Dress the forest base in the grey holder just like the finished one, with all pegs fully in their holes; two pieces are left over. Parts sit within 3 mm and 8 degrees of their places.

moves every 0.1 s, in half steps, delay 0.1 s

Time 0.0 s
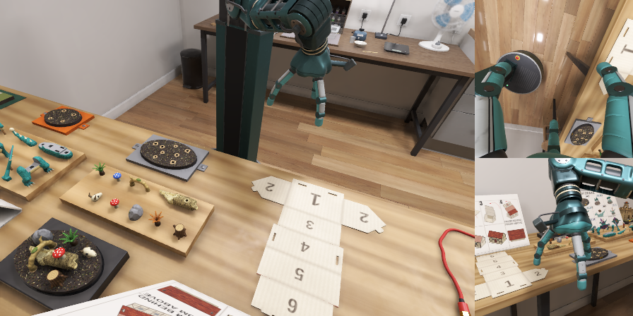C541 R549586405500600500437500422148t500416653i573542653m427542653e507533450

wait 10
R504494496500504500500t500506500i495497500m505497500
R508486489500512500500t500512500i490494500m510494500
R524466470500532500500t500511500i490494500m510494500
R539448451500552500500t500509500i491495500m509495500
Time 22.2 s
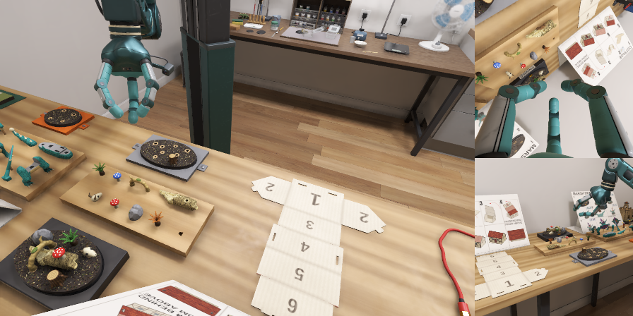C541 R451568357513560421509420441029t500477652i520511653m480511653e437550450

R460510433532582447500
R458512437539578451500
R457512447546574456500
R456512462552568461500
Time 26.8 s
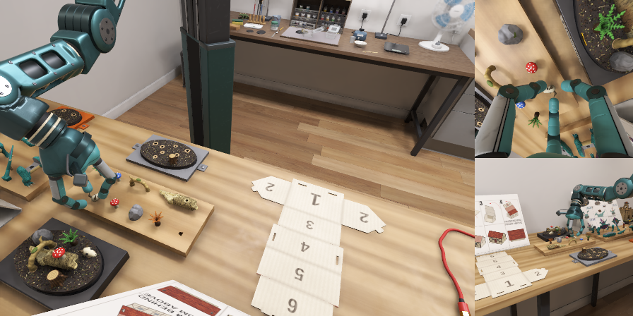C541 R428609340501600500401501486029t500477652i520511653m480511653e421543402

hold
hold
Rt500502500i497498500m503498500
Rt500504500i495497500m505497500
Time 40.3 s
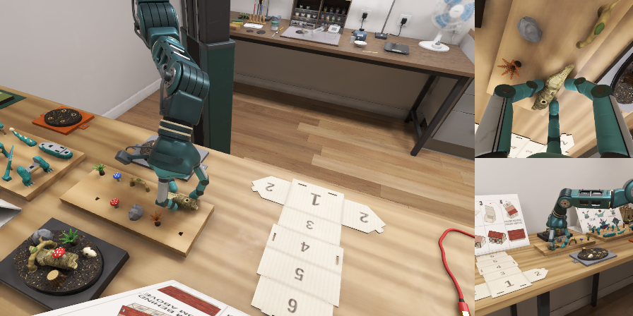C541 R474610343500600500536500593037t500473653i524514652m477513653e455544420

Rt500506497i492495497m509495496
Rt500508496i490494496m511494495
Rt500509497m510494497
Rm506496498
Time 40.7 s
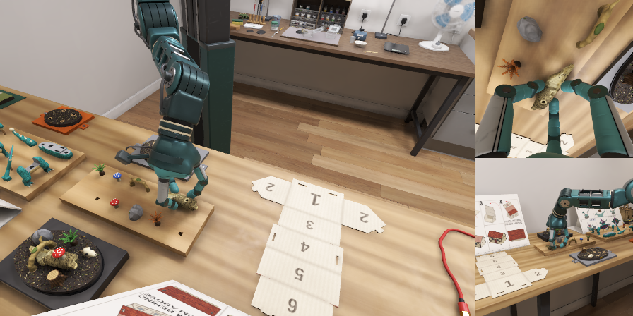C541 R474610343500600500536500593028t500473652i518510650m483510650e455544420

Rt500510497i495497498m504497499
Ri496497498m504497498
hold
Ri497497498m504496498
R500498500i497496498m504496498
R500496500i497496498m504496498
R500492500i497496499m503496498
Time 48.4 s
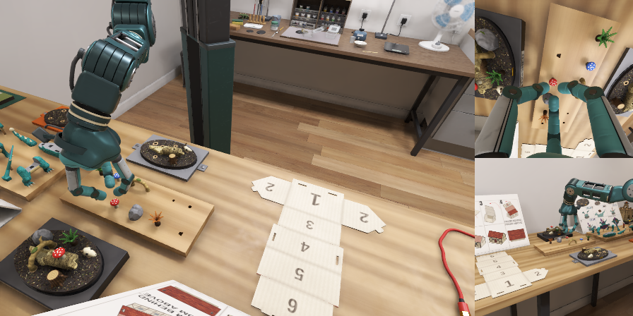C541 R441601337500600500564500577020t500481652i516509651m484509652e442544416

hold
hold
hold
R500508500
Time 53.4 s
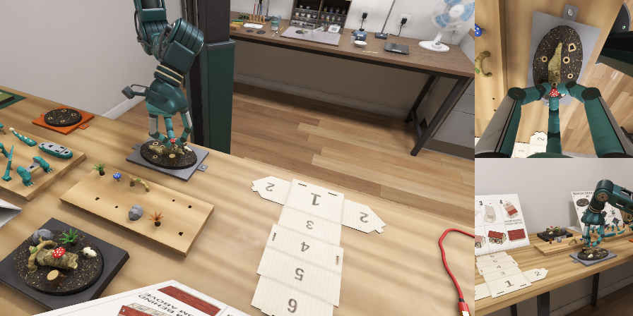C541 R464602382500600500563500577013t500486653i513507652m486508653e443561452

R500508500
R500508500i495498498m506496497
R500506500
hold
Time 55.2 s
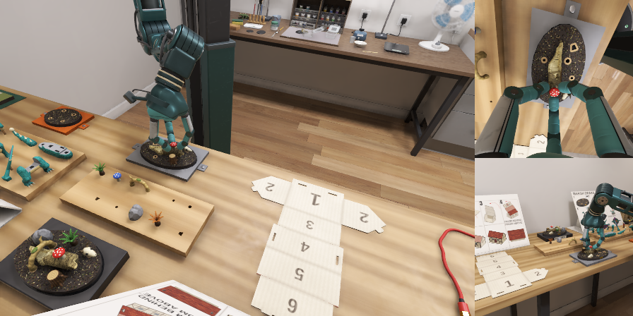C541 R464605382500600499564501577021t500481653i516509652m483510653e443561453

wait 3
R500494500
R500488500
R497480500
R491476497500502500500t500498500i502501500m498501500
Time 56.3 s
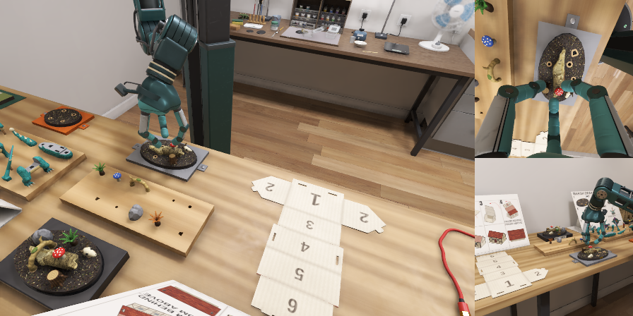C541 R459600380500600499567501574033t500474653i521512652m479512653e443561451

R386500439501528501500
R386500439500528500500
R399502446500522500500
R419504457501516501500
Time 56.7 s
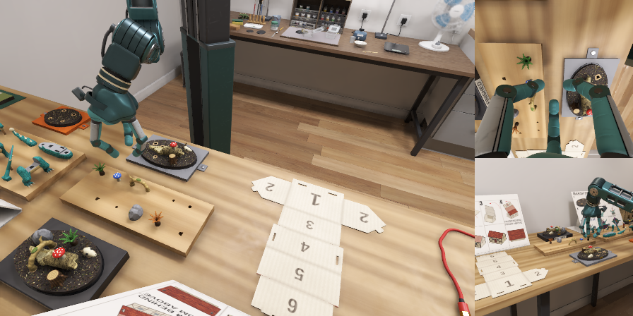C541 R436600368501600500580500560037t500473653i523513652m477513653e439559441

R449504472500510503500
R473502488499506501500
hold
hold
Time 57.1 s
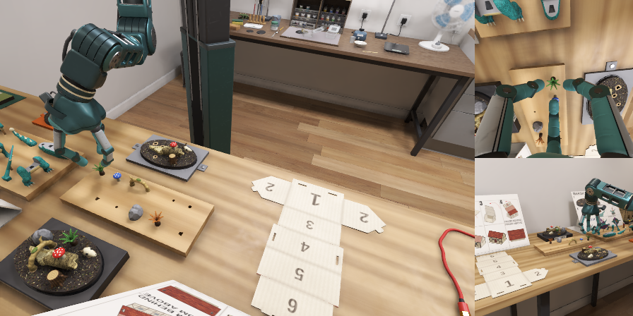C541 R424601361500600500585500553037t500473653i523513653m477513653e435556435

hold
R500502500
hold
hold
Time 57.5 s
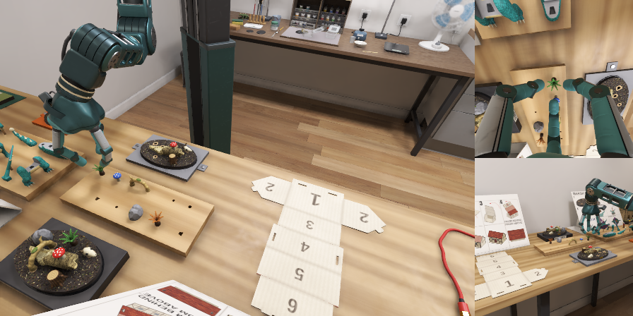C541 R424601361500600500585500553037t500473653i523513653m477513653e435556435

hold
R500504500
R500510500
R500520500
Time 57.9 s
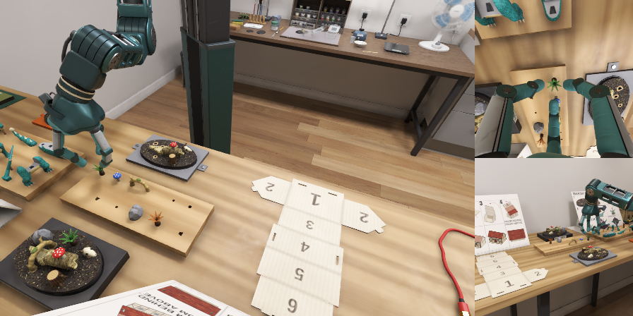C541 R423601361500600500585500553037t500473653i523513653m477513653e435556435

R500524500
R500520500
R500514500
R500508500
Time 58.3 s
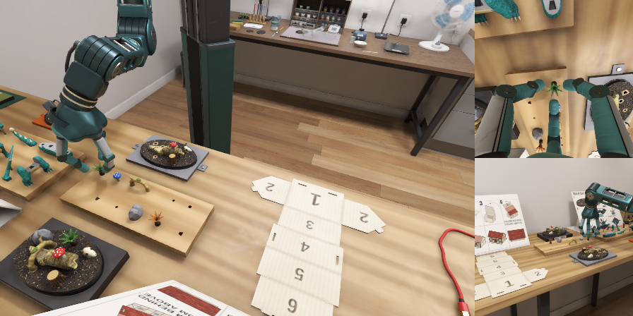C541 R424606361500600500585500553037t500473653i523513653m477513653e435556436

hold
hold
Rt500503500i497499500m503498500
Rt500506500i496497500m505497500
Rm505497500
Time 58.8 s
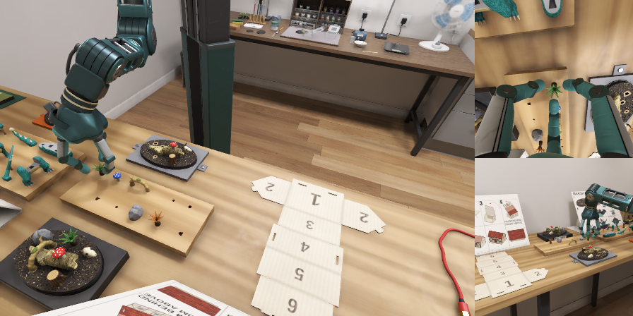C541 R424606361500600500585500553034t500475653i522513653m478513653e435557436

Rt500506500i495497500m505497500
Rt500506500i495497500m505497500
Rt500502499i498499499m503498498
Rt500503498i496498498m505497497
hold
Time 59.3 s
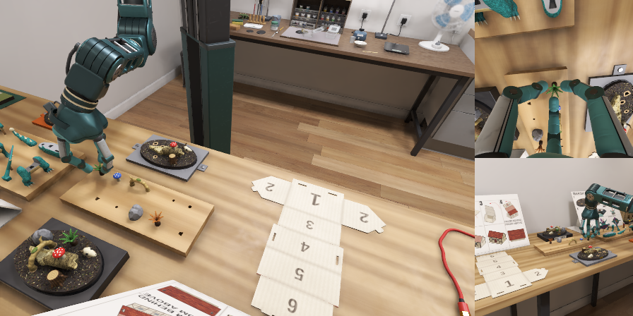C541 R424606361500600500585500553026t500479654i519511653m482511654e435557436

Ri496498498
Rm504498498
hold
hold
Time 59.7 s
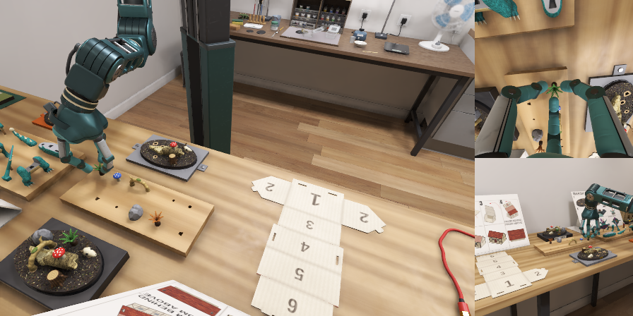C541 R424606361500600500585500553025t500479653i519511653m482510653e435557436

R500496500
R500494500
R500490500
R500488500
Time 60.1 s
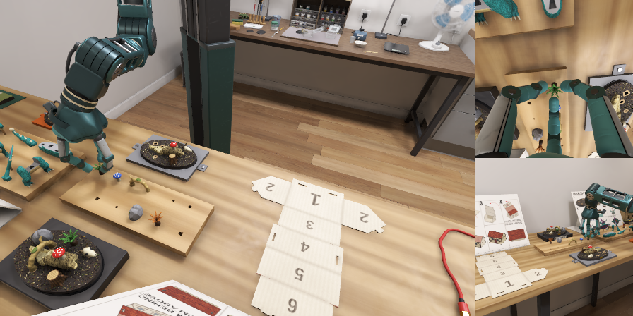C541 R424606361500600500585500553025t500479653i519511653m482510653e435557436

R500486500
R503482503
R511476508
R523472520
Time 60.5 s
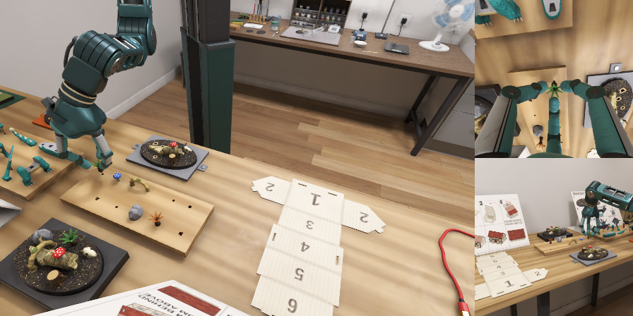C541 R424603361500600500585500553025t500479653i519511653m482510653e435556436

R549474539500502500500
R574482558500504500500
R594492575
R604498582
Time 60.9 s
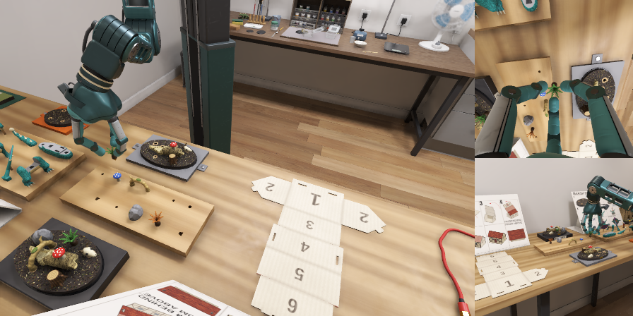C541 R433598369500600499586500551025t500479653i519511653m482510653e438558441

R604500582503498500500
R599502577503496500500
R579506560501496499500
R554510542501496499500
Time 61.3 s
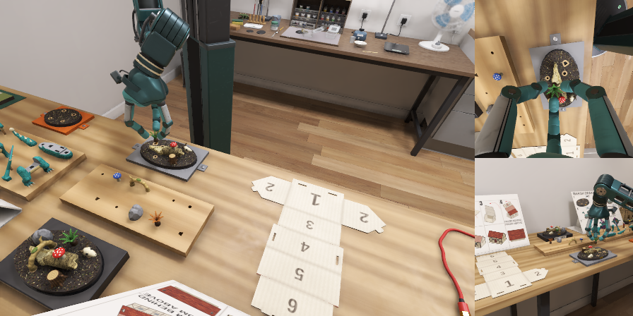C541 R455597386499600500585501552025t500479653i519511653m482510653e443561451

R529516522
R511522508
R503522503
R500516500
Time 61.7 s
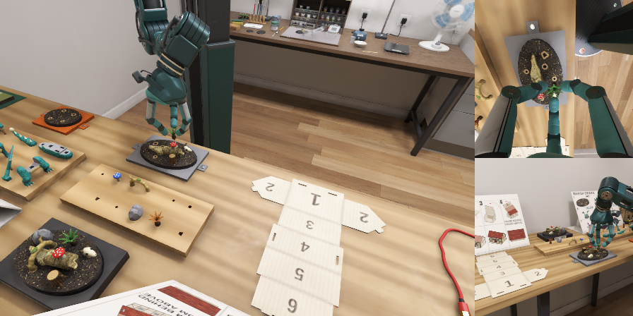C541 R462601392499600500584500554025t500479653i519511653m482510653e443562455

R500510500
hold
R500500500
hold
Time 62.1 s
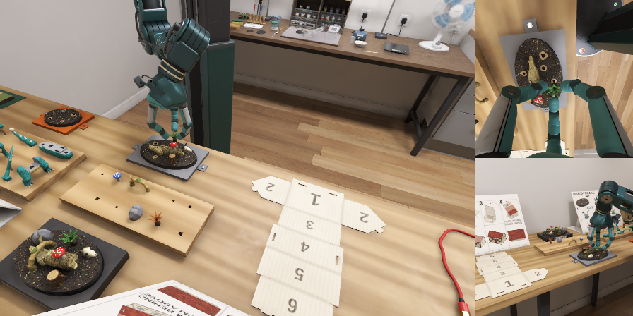C541 R462603392500600500584500554025t500479653i519511653m482510653e443562455

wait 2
R499504499
R499508499499498499500
R500510500
R500510500
R500510500
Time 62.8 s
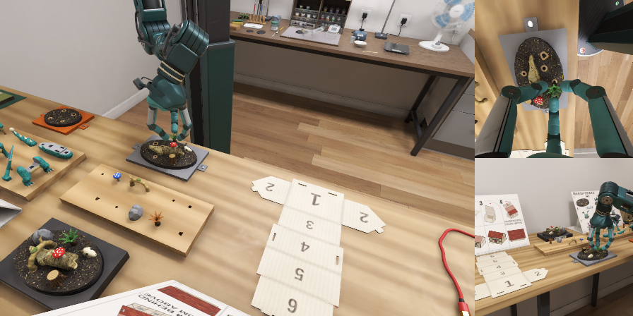C541 R462604391500600499584500554025t500479653i519511653m482510653e443562456

R500508500
R500506500
hold
hold
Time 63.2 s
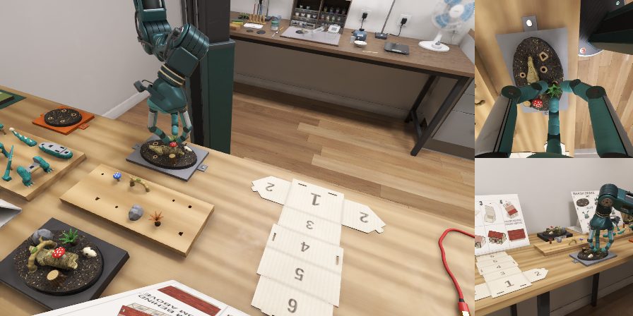C541 R462606391500600500584500554025t500479653i519511653m482510653e442562456

hold
R500502500
R500504500
R500506500
Rt500503499i497498499m502499499
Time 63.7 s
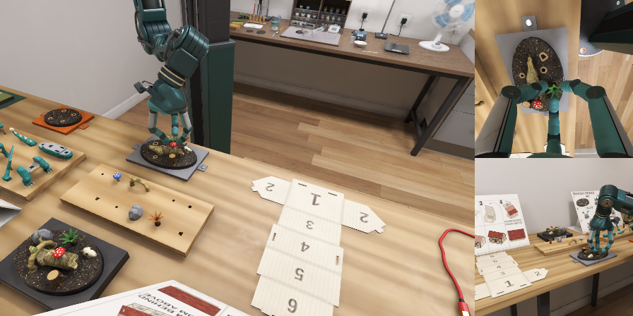C541 R462607391500600500584500554025t500479653i519511653m482510653e442562456

R500502500t500501500i499499500m501499500
Rt500499500i501500500m499500500
Rt500499500i501501500
Rt500498500i502501500m498501500
Rt500497500i502501500m498501500
Rt500496500i503502500m497502500
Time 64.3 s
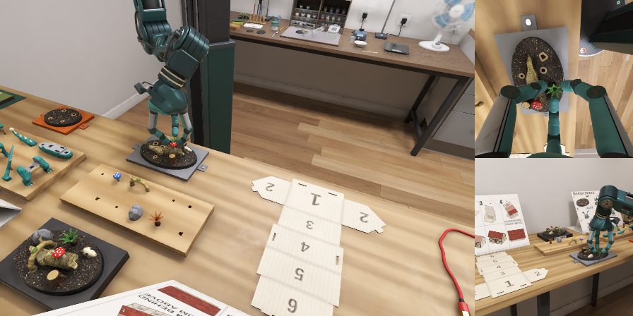C541 R462607391500600500584500554029t500478653i520512653m481511653e442562456

Ri502501500
hold
hold
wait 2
R499494501
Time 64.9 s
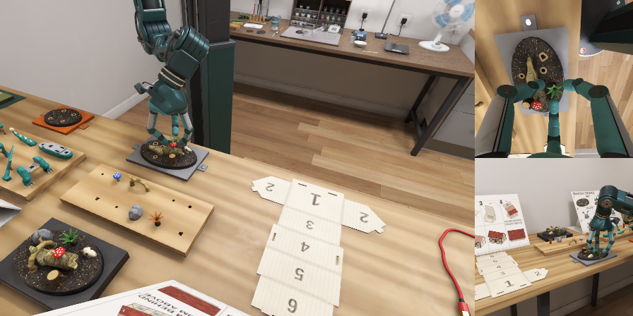C541 R462607391500600500584500554035t500474653i522513653m478513653e442562456

R500484500
R500474497500498500500
R500466489500496500500
R494470469501486501500
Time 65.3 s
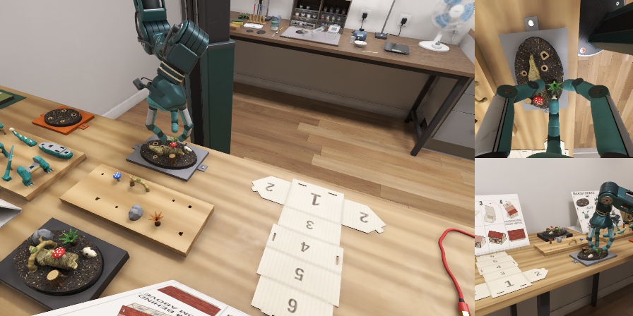C541 R462603391500600500583500555035t500474653i522513653m478513653e443562455

R491478444501476501500
R486490411500460500500
R482496384499446501500
R479500367499436501500
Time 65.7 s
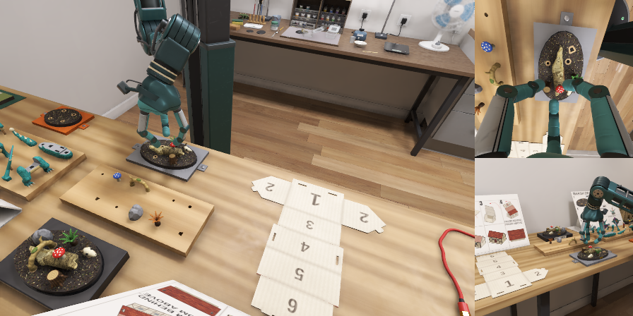C541 R460599377500600500569500572035t500474653i522513653m478513653e445560448

R478500359499430501500
R477500360497430500500
R479500367497432500500
R482502390497442500500
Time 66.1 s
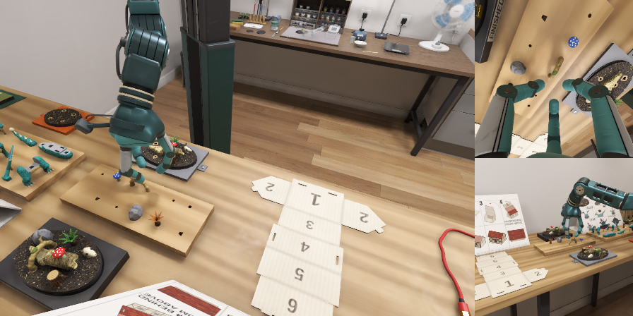C541 R455599348499600501526500596035t500474653i522513653m478513653e445553430

R488504415496456499500
R492506451496472499500
R495504476497486500500
R500502492
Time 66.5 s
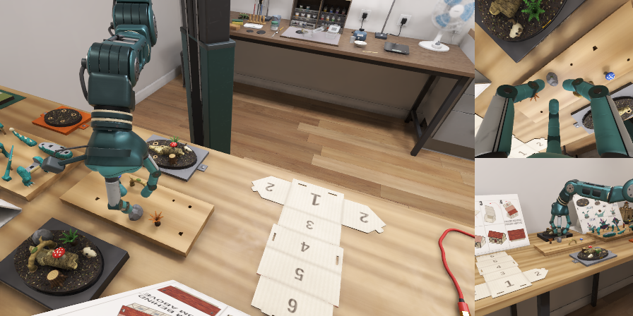C541 R453600333499600499498501600035t500474653i522513653m478513653e443544416

hold
R501502501
hold
hold
